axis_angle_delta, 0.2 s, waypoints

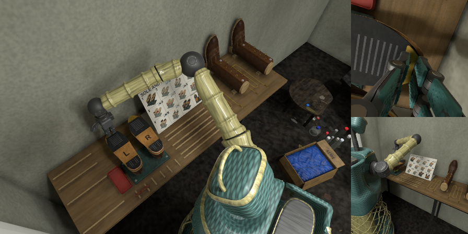R 788 -72 179, 0 0 -100, 95 -31 0, 12. Base. Camera 125 256 1299, 30 -44 -84, -85 -53 -3

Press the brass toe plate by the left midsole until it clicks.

position: 0.0 0.0 1.2; rotation: 0.76 -0.65 0.04 0.2; gripper: 1.2
base: 0.0 0.0 0.0
